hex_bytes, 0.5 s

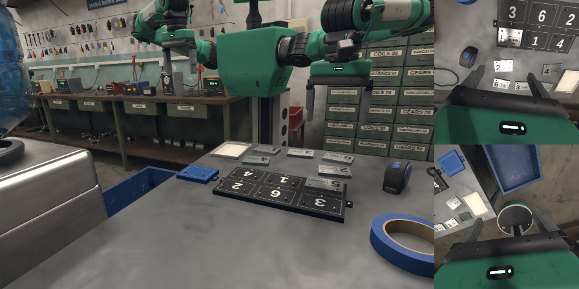R -123 21 870, 0 100 0, -77 0 64, 110. L 257 133 545, 0 100 1, -84 0 54, 96. Camera 289, -2 32 95, 100 5 0

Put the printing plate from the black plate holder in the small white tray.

7F690980D800800801000A95807B587F17FC711206
